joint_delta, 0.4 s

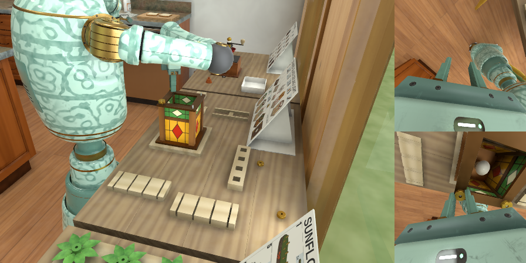R joints 83 29 -87 123 117 -114 -26, 342 -78 1001, 0 1 -100, -38 -92 0, 23. L joints 77 96 -74 133 122 -105 -119, 301 405 1042, 2 0 -100, -16 -99 -1, 42. Torso joints 376. Base. Camera -228 -1060 1468, 50 70 -51, 82 -57 3

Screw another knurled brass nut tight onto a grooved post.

R577493426499491587986477 L501501502499504498499500 T498 B500500500
